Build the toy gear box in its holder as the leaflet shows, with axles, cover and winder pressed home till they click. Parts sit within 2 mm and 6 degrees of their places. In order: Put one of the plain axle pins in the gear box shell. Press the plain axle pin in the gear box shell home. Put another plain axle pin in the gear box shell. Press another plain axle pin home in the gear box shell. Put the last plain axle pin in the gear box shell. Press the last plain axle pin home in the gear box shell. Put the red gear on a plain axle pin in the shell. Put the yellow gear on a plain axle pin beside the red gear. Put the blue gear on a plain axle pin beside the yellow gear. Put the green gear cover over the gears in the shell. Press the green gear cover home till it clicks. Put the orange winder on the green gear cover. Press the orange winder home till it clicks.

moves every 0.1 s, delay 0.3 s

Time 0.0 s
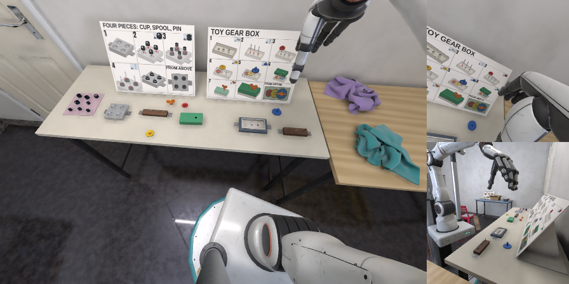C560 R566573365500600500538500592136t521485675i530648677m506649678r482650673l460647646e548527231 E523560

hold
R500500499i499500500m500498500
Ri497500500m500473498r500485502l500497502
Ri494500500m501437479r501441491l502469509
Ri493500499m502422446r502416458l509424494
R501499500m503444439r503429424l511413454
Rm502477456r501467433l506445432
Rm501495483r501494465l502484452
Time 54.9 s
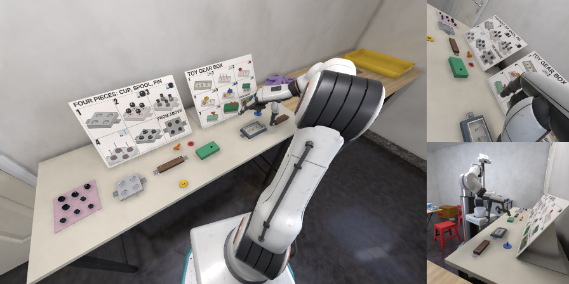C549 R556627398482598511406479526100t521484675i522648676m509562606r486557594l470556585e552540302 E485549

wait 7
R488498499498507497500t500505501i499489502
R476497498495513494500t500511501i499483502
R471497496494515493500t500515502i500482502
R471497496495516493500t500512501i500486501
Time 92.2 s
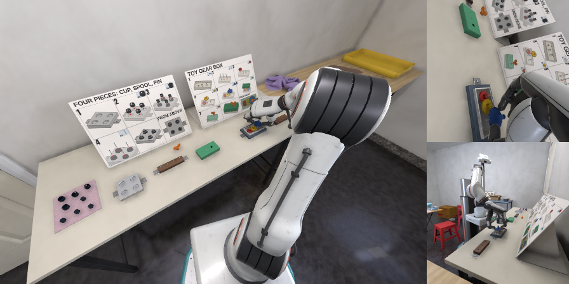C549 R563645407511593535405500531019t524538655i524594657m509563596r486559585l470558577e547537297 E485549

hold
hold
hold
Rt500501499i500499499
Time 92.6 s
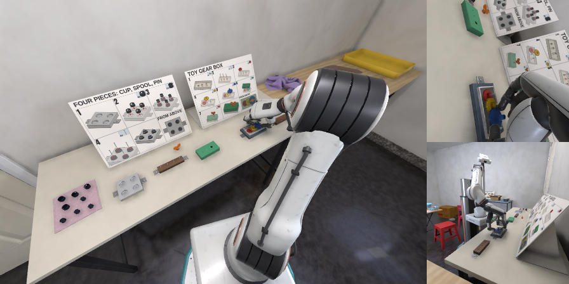C549 R563648407511593535405500531019t524538655i524594657m509563596r486559585l470558577e548537298 E485549

Rt500499500i500499500
Ri500501500
Rt500498500i500502500
Rt500497500i500503500
Rt499495500i499506500m500499504r500500503l500499502
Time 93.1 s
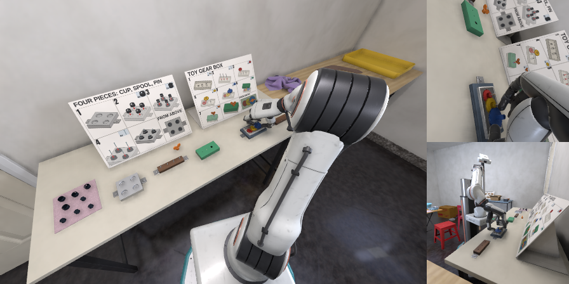C549 R563648407511593535405500531020t524537655i524594657m509563596r486559585l470558577e548537298 E485549

Rm500499507r500497505l501498504
Rm500499507r500498506l500498506
Rm500500505l501499504
Rr500500503
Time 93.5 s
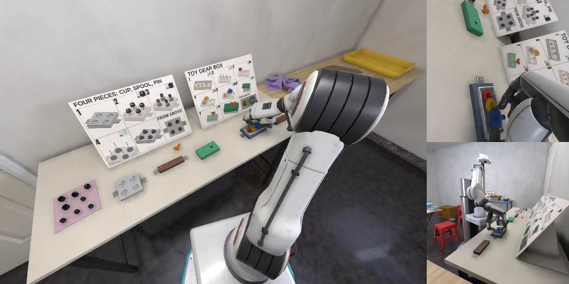C549 R563648407511593535405500531026t523533655i523600657m509562600r486558588l469556579e548537298 E485549

Rr500500502l501500501
Rl500500501
Rr500500501
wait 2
R500495499
R500489499
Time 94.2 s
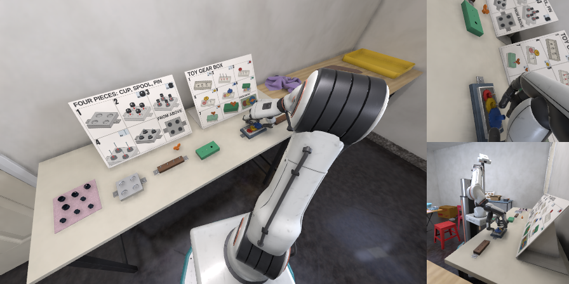C549 R563648407511593535405500531028t523532655i523601657m509562605r486557593l469555584e548537298 E485549

R500483499
R500481500
R500479500
R499478499
R500479499
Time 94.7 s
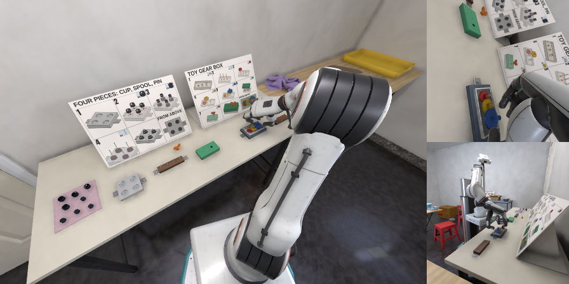C549 R563643407511593536405500531028t523532655i523601657m509562605r486557593l469555584e547536295 E485549

R500479500
R500487500
hold
hold
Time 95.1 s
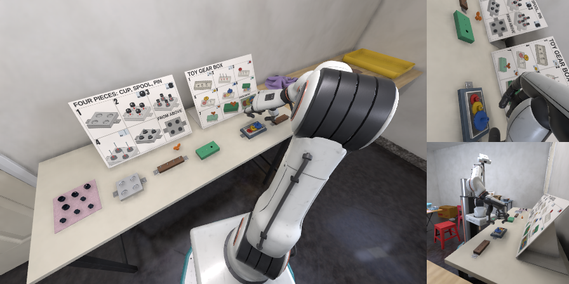C549 R563633407511593536405500531028t523532655i523601657m509562605r486557593l469555584e545535292 E485549

hold
hold
Rt501497505i499505507
Rt501485516i498520518
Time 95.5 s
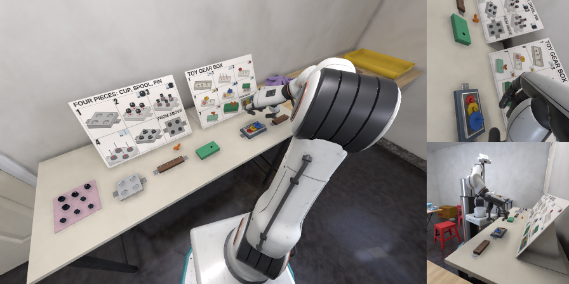C549 R563631407511593535405500531028t523532655i523601657m509562605r486557593l469555584e545535292 E485549

Rt500468521i498536520
Rt500462515i500535512
Rt500469504i501525501
Rt498485499
Rt498493499
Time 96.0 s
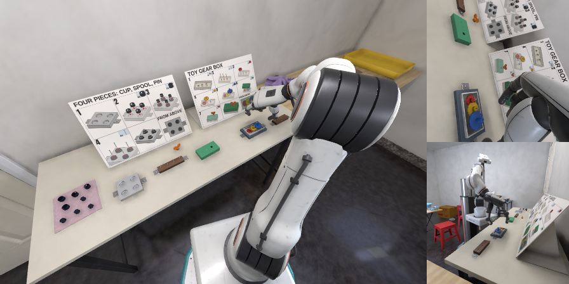C549 R563631407511593535405500531077t523502677i521638678m509562605r486557593l469555584e545535292 E485549

Rt498497499
hold
hold
hold
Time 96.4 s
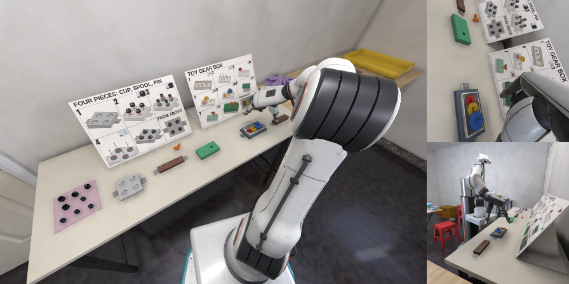C549 R563631407511593535405500531098t521484675i522645677m509562605r486557593l469555584e545535292 E485549

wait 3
R489500493498503501500t500508502i500495501
R477500486496506502500t500514502i500490501
R467500481494509502500t500514501i500490500
R462500478493510502500i500493498
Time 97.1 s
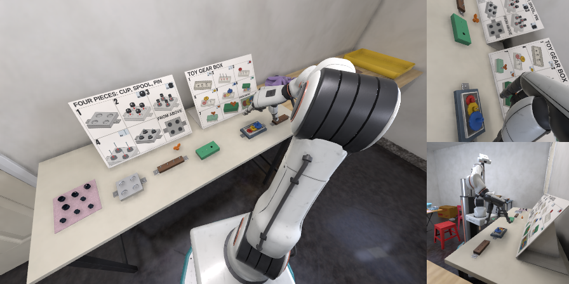C549 R563631407511593535405500532098t521484675i522645677m509562605r486557593l469555584e544535291 E485549

R458501475493511503500i500493499
R456501474493511504500i499489500
R457501474493511505500t500487498i500486501
R457501475493512505500i500488500
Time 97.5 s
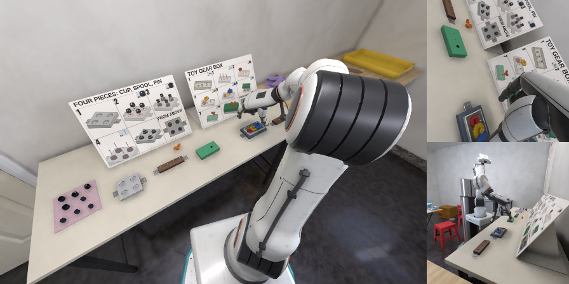C549 R548632398512596524411500545074t521501679i522632678m509562605r486557593l469555584e537531281 E485549

R456502474492512506500t500496500i500501500
R458502475493511506500t500512501i500502500m500500499r500500498l501500499
R459502475494511506500t500501500i500497500m500500501r500500501l501500500
R460501475494511507500t500502499i500496500r500500501
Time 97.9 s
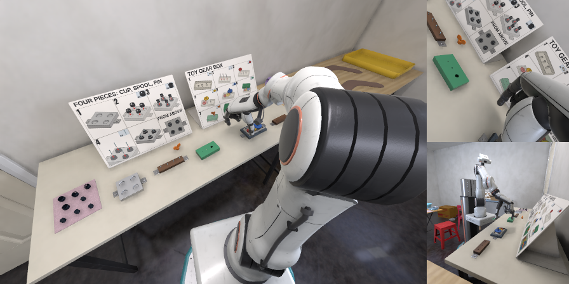C549 R528633387509599511421500561079t521489677i522617678m509562605r486557593l469555584e532530268 E485549

R462502476494510507500t500504499i500496500l500500501
R467504479495509506500t500510500i500496500
R473507483496508505500t500511500
R478509486497507505500t500511500
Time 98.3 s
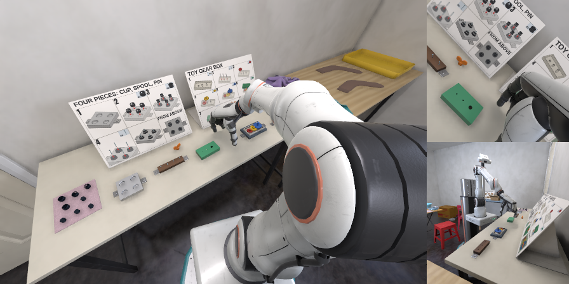C549 R509635375501600501433500574072t521495677i521616678m509562606r486557594l470555584e532530258 E485549

R486512491498504504500t500510500
R493514495499502502500t500511500
R497509498500501501500t500499500i500499500
Rt500502500i500495500m500500498r500500498l501501498
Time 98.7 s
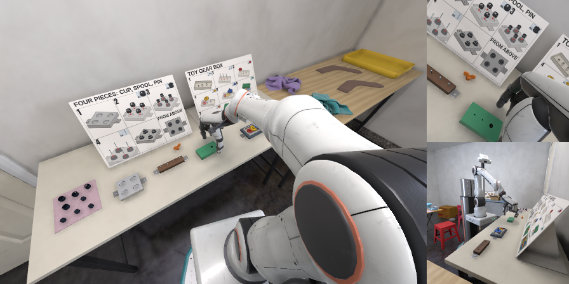C549 R497638368495600495442501581056t521509677i522612678m509562606r486557594l470555585e533530255 E485549

R501499500t500501500i500500499m499500500r500501500l501500500
Rt500504500i500501500r500501500
Rt500505500m500500501r500500501l500500501
R501503501t500505499
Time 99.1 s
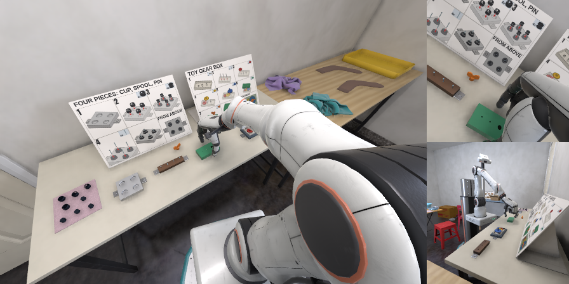C549 R496642368493600495443500582051t521514677i522610678m509562605r486557593l470556584e533530255 E485549

R501506503t500503500i500497500m500500499r500500499
R500509502t500504499i500495499m500500496r500500496l500500497
R500509501500501500500t500501500i500501500m500501500r499500500l501500500
R500509500m500500501r500500501l500500501
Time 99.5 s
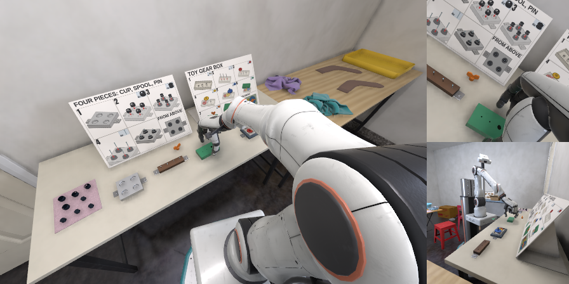C549 R496643368493600495442500582046t521520677i521612678m509562606r486557594l470556585e533530257 E485549

R501508499
R501506499t500499500i500501500
R500503500
R500501500l501500500
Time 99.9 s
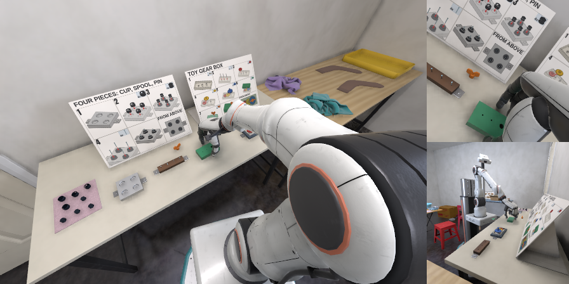C549 R496647369493600495443500582044t522521676i521612678m509562605r486557593l470556584e532530260 E485549

hold
hold
hold
hold
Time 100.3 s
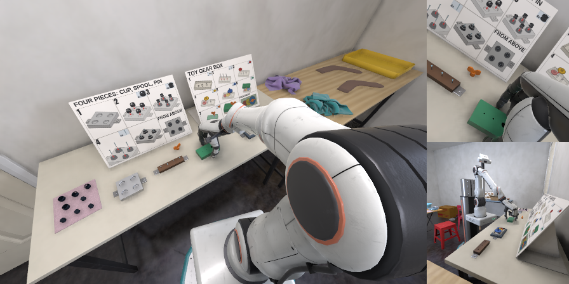C549 R496648369493600495443500582045t522521676i521612678m509562605r486557594l470556585e532530260 E485549

R501500500
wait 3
Rt500506500i500495500
hold
Ri500495500
Rt500504500i500495500
Rt500504500i500495500
Rt500504500i500494500
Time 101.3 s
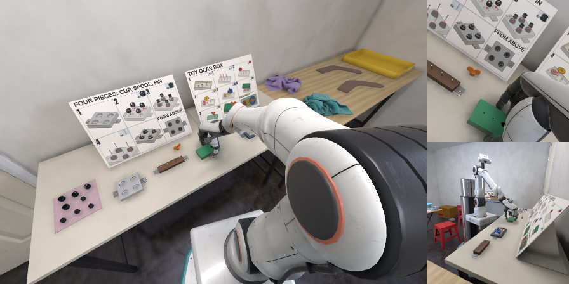C549 R496648369493600495443500582037t522526676i522608678m509562605r486557594l470556585e532530260 E485549

Rt500504500i500494500
Rt499500500i500499500
Rt500504500i500496499m500500499r500500499l500500499
Rt501507499i501492498m500500495r500500496l500500496
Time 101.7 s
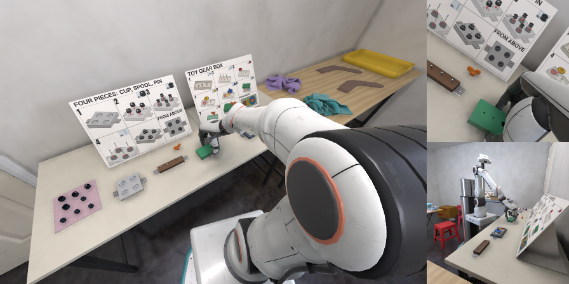C549 R496648369493600495443500582032t521529677i522603679m509562605r486557594l470556585e532530260 E485549

Rl501500496
Rt501508499i500492499m500500495r500500496l501501496
Rm500500496r500500496l501501496
Rm500500496r500500496
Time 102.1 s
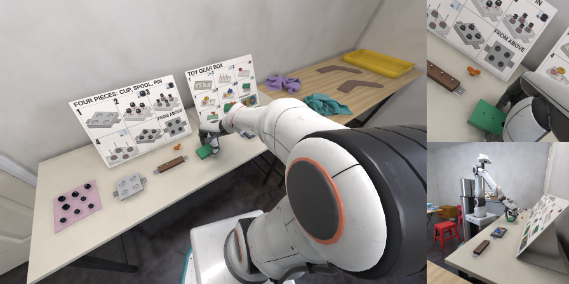C549 R496648369493600495443500582031t522530677i522602678m509562601r486557590l470556582e532530260 E485549

Rm500500496r500501496l500501497
R501494500m500500496r500501496l500501497
R501485500m500500496r499501496l500501497
R505476503m500500496r499501496l500501497
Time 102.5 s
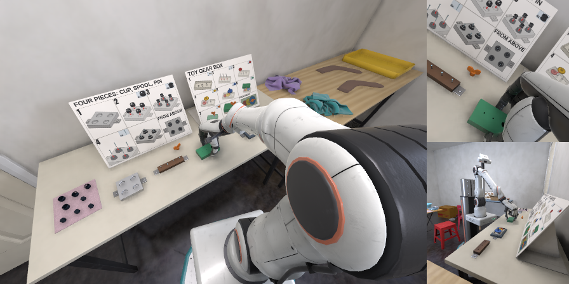C549 R496648369493600495443500582031t522530677i521602678m509562596r486557586l470557577e532530260 E485549

R513470508
R524472516m500501497r500502498l500501498
R537479523500501500500
R543490527
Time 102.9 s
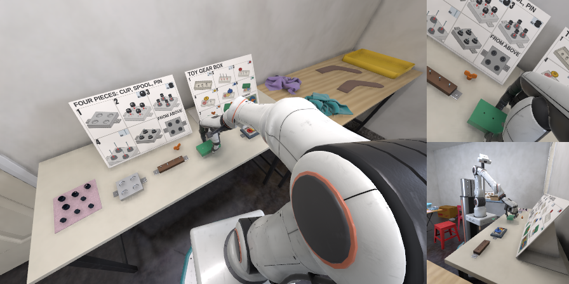C549 R499639370493600495443500582031t522530677i521602678m509562591r486559581l469559574e532530256 E485549

R546495529499501500500t500508499m500501499r499502499
R546498529499502500500
R548498530
R547498529500501499500
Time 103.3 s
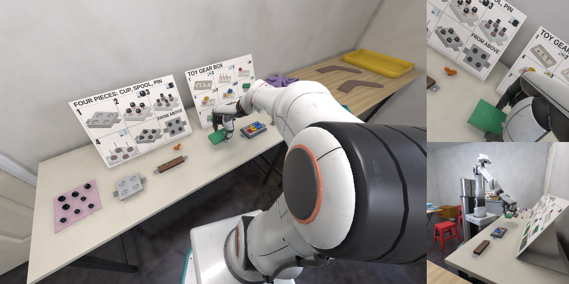C549 R516633381492600495444500583031t522530677i521602678m509563589r486560580l469559573e532530265 E485549

R545499528
R543499527501501499500
R540498525501502499500
R535498521
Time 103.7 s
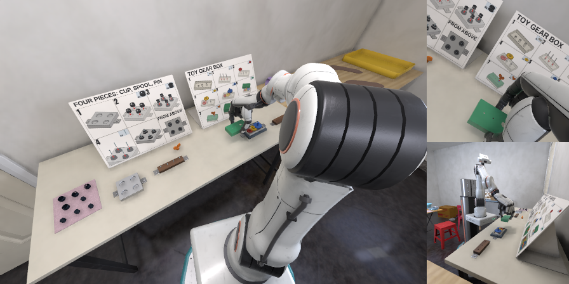C549 R537632394492600495446500584032t521530677i521602678m509564589r485561580l469559572e536531280 E485549

R530499518
R525501515
R518503511
R512503507500501499500
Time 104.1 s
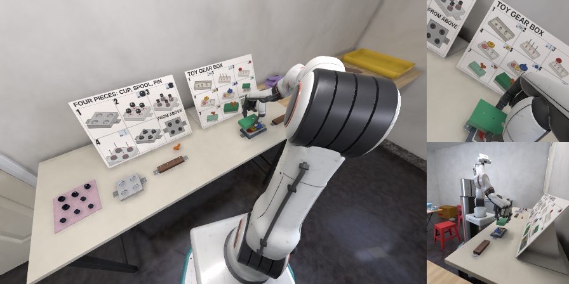C549 R553632403492600495447500585032t521530677i521602678m509564589r485561580l469559572e542534291 E485549

hold
hold
hold
hold
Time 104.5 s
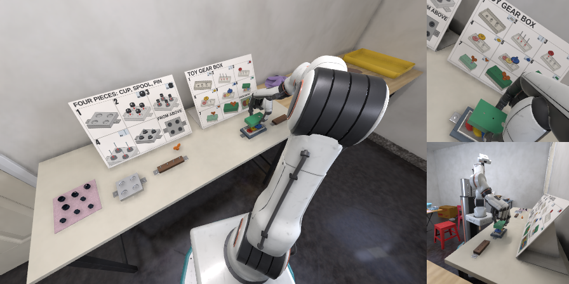C549 R559633407493600494447501585032t521530677i521602678m509564589r485561580l469559572e545536296 E485549

R500499499501500500500
R500500498
R499503493
R499507489
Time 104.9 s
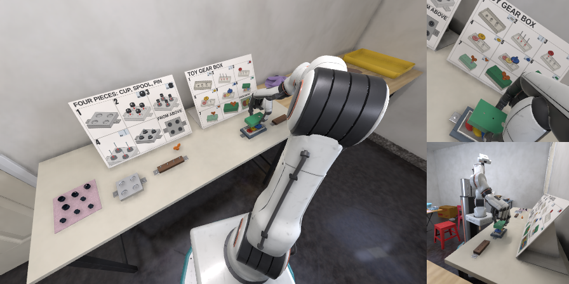C549 R559633407493600495448500585032t521530677i521602678m509564589r485561580l469559572e545536295 E485549

R499510492
R499511496
R500509499
R500505500
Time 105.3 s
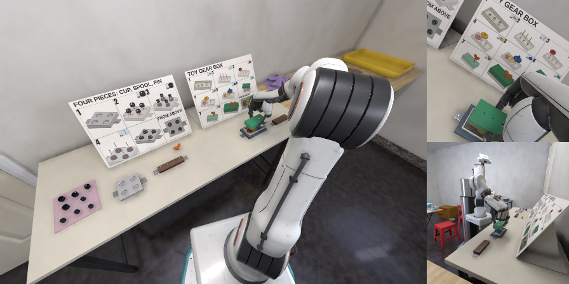C549 R558636404493600496448500585032t521530677i521602678m509564589r485561580l469559572e545535294 E485549

R500502500
hold
hold
hold
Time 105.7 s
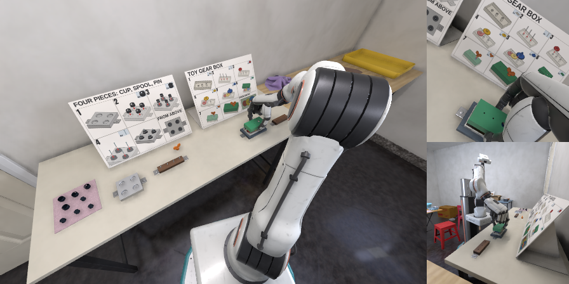C549 R558639404493600496447500585032t521530677i521602678m509564589r485561580l469559572e545536295 E485549

R500499499
hold
R500499498t499508499
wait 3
R500500499
R500502499
